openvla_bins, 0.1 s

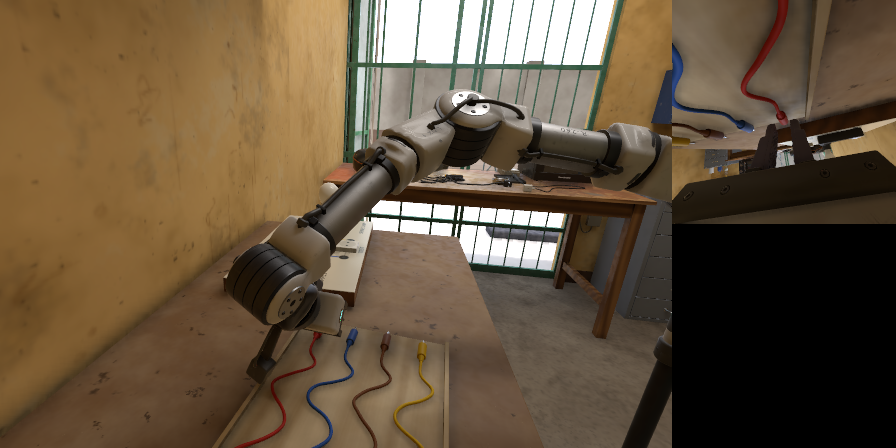R -27 154 567, 19 42 89, -96 -12 26, 19. Base. Camera 360, 3 -95 -31

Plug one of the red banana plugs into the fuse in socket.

128 130 129 128 128 128 44 128 128 128
